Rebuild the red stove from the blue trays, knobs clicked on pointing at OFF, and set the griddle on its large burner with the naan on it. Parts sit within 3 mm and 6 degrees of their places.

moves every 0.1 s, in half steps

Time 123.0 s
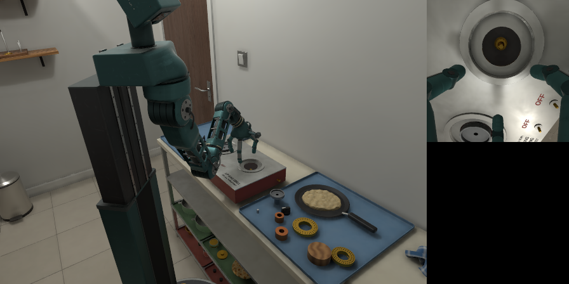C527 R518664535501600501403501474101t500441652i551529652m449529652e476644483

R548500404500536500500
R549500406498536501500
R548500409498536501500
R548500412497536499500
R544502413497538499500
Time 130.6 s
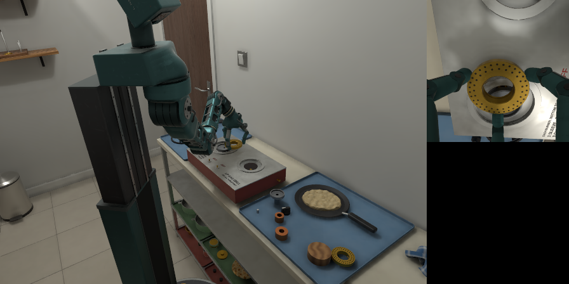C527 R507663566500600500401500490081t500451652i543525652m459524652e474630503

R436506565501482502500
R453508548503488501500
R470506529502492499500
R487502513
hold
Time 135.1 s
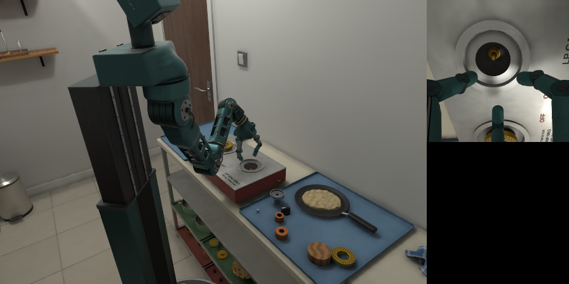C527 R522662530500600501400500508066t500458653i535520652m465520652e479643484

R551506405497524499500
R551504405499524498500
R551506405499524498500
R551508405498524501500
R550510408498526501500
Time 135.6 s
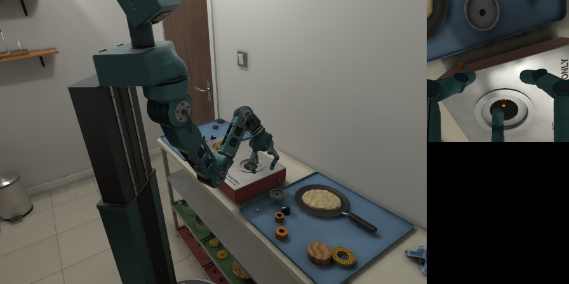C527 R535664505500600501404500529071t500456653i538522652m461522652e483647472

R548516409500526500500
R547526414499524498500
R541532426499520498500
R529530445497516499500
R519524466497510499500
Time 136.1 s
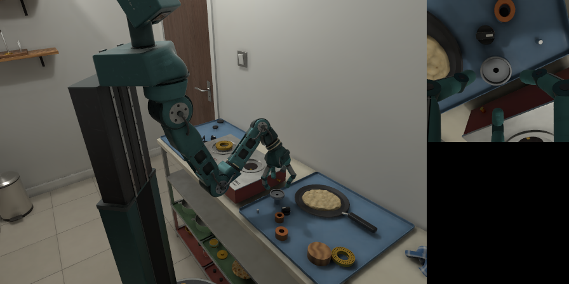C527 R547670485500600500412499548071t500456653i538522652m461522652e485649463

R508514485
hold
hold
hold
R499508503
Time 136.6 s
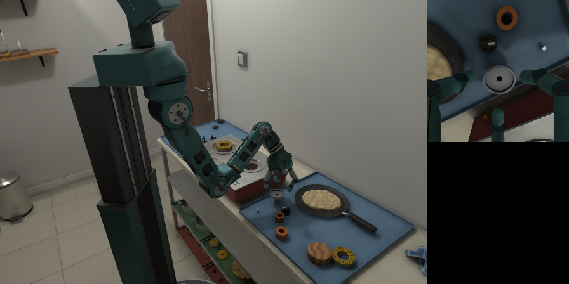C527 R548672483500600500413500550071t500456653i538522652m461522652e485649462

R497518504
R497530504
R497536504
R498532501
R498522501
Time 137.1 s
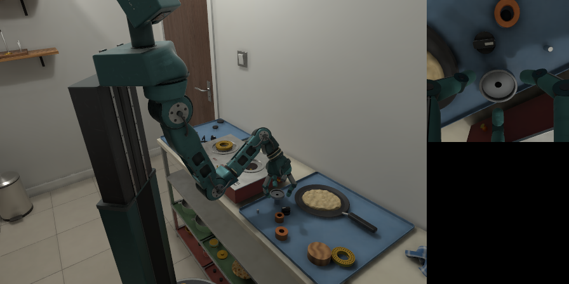C527 R547679483500600500413500549071t500456653i538522652m461522652e482650460

R500510500
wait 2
Rt500503500i498499500m502499500
Rt500505500i496498500m504498500
Rt500505500
Rt500506500i496498500m504498500
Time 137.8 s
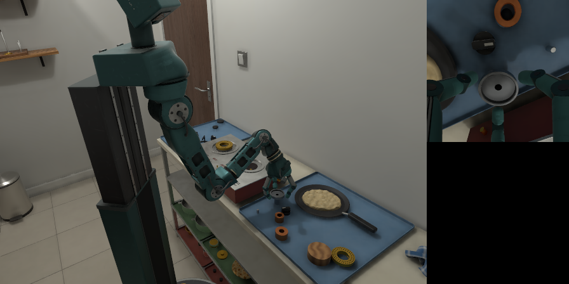C527 R547680483500600500413500550064t500460653i535520652m464521652e481650460

Rt500506500i496498500m504498500
Rt500506500i496498500m504498500
Rt500506500i496498500m504498500
Rt500501500i501500500m504498500
Rt500500499m504498500
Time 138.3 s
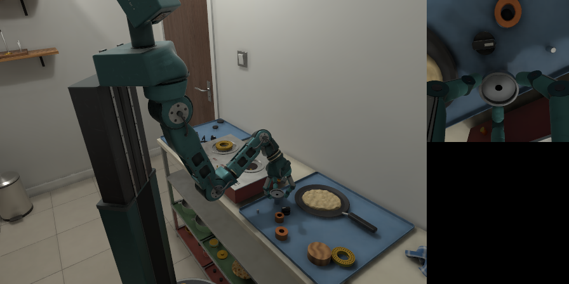C527 R547680483500600500413500550055t500466653i533519653m469518653e481650460

Rt500503499i498499500m501499500
Rt500510497i489494497m507496497
Rt500516495i482489494m514492494
Rt500518494i479487492m519489492
hold
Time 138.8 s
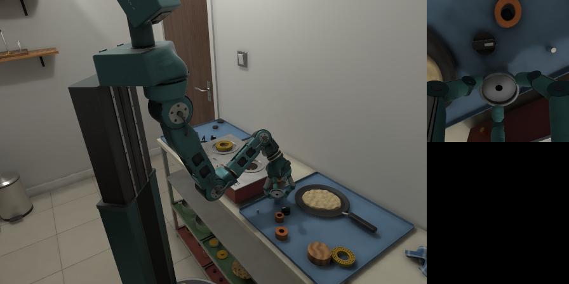C527 R547681483500600500413500550051t500468652i531518652m471517652e481650460

hold
R498492501
R499482503
R499462507502498499500
R496444515503492501500
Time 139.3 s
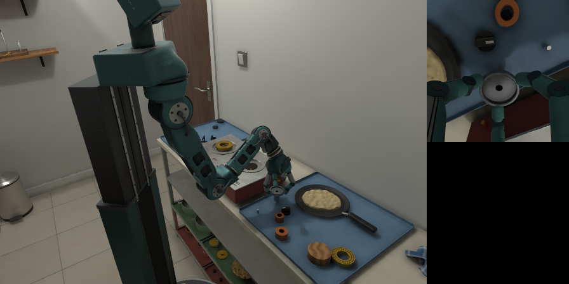C527 R547675484501600500413500549051t500468652i531518652m471517652e482650461

R492430533501484502500
R488424548498476501500
R485426559498472501500
R480434563501468502500
R476450568501466502500
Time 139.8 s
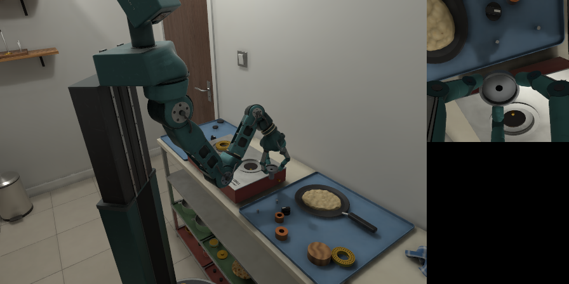C527 R543657498500600500403500526051t500468652i531518652m471517652e489645471

R472466570500466500500
R469482569500464500500
R467490568500464500500
R464498567499464503500
R461502566499464503500
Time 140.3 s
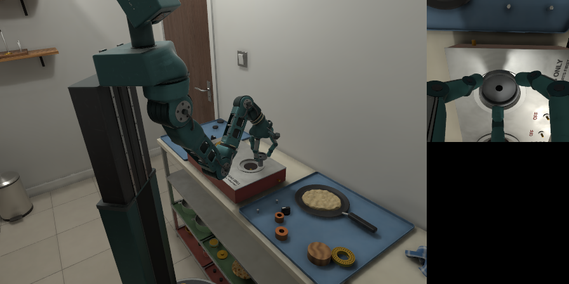C527 R534653517499600498400499493051t500468652i531518652m471517652e487642479

R460506563500468500500
R461510555502470499500
R470510542503478501500
R481508525501486502500
R492504511500492500500
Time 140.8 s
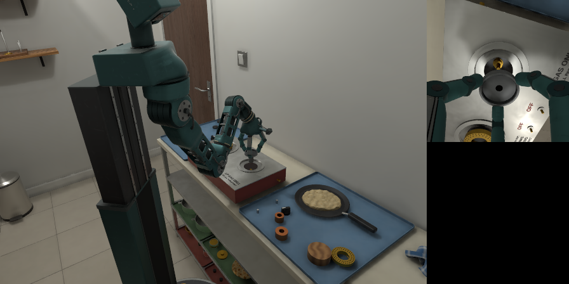C527 R526656528499600498404499473051t500468652i531518652m471517652e483642483

R497502504
hold
hold
R500504500
R502512499
R499524498
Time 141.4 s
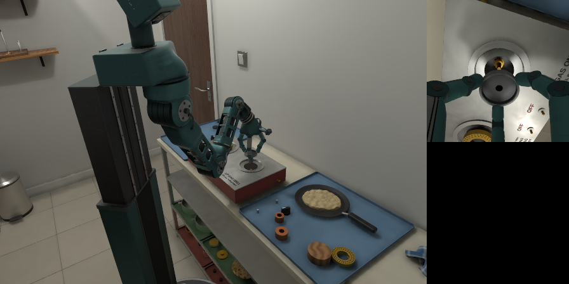C527 R526657528500600499404499472051t500468652i531518652m471517652e482643482

R499530498i479487492m519490493
R497532499i479487492m519491493
R500532500i479487492m519491493
R500532500i479487492m519491493
R500528500i479487492m519491493
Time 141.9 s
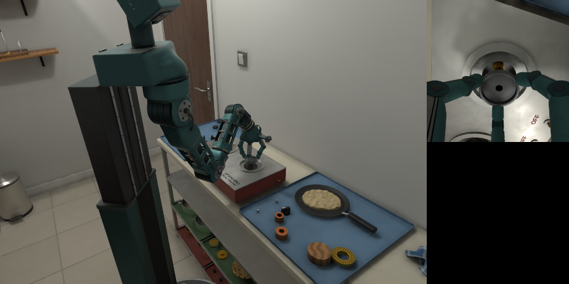C527 R526665528500600498404499472051t500468652i531518652m471517652e480645478

R499526498i479487492m519491493
R500522500i479487492m519491493
R500516500i479487492m519491493
R500512500i479487492m519491493
Ri479487492m519491493
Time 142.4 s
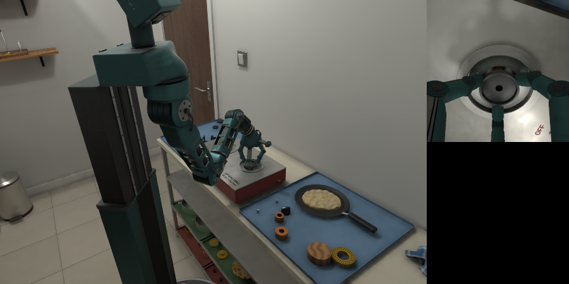C527 R526671528500600499404499472051t500468652i531518652m471517652e478646476

Rt500512496i484490494m515493495
Rt500504499i494497499m505498499
Rt500499500i501500500m499500500
Rt500499500
Rt500499500i501501500m499501500
Rt500498500i502501500m498501500
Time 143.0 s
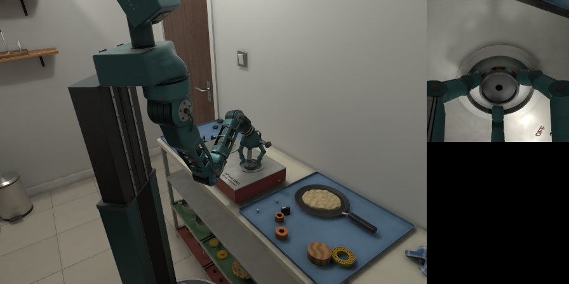C527 R526671528500600499404499472056t500465653i533519653m469518652e478647476

Rt500497500i502501500m497501500
Rm498501500
Rt500497500i500500499
Ri499499500
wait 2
R500492500
R499482498500502500500
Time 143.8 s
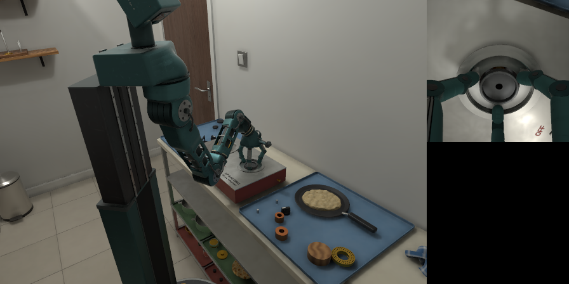C527 R526671528500600499404499472061t500461653i534519653m467519652e478646476

R505470488500508500500
R513464473500514500500t500498500i502501500m497501500
R526470449500528500500t500492500i507504500m493504500
R537484426500542500500t500489500i510506500m490506500
R544496409500552500500
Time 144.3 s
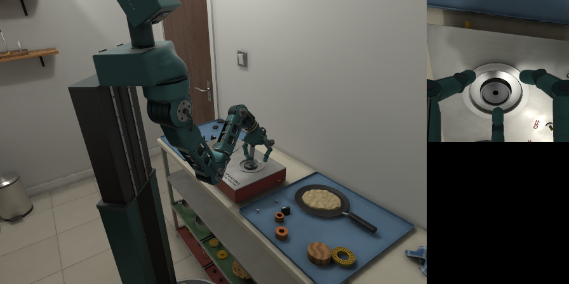C527 R531664518500600499400500492074t500454653i539523653m461522652e482646475

R548502403500556500500
R548506400500558500500
R548510403498558501500
R548512403498558501500
R548514403498558501500
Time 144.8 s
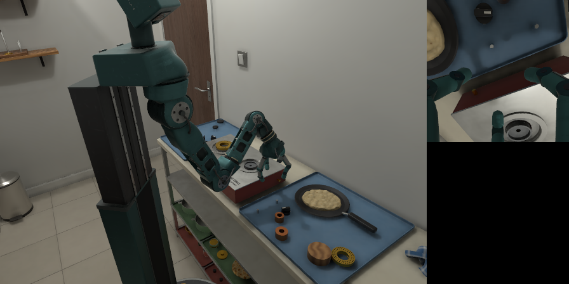C527 R544665492499600500410499543084t500450653i544525653m457525652e487647467

R549516402499558498500
R548518404499558498500
R548516403497558499500
R548516403497558499500
R548516404499556498500
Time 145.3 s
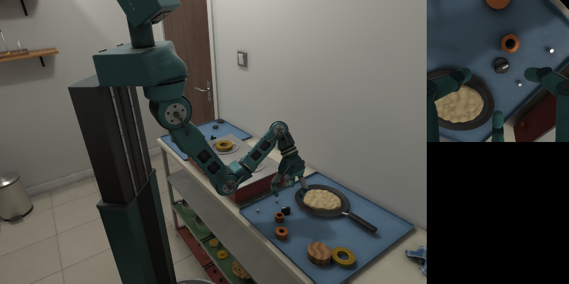C527 R557670466499600500445499583084t500450653i544525653m457525652e495645460

R548518404500554500500
R548516403500554500500
R548516403497554499500
R548516403497552499500
R548516404499550498500
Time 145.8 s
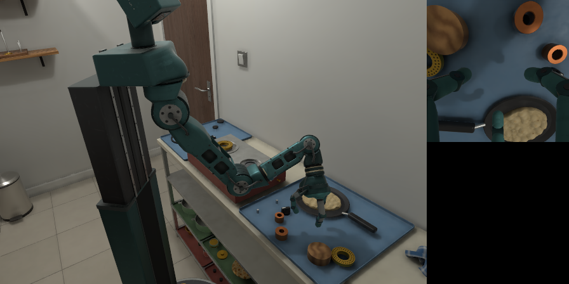C527 R570674441499600501491499600084t500450653i544525653m457525652e507639451

R548516404499550498500
R547516405499548498500
R546516408499544498500
R542516414498540501500
R531510436498530501500
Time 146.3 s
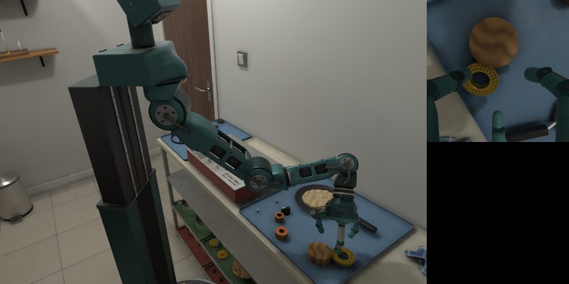C527 R582679416500600501533499594084t500450653i544525653m457525652e523625439

R520506459499520498500
R508504480499510498500
hold
hold
hold
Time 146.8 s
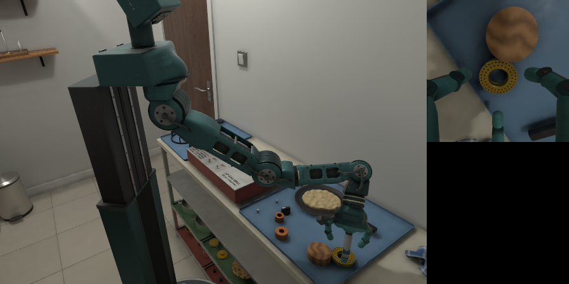C527 R585680410500600500542500591084t500450653i544525653m457525652e527620435

hold
hold
R501506502
R501514502
R500524500
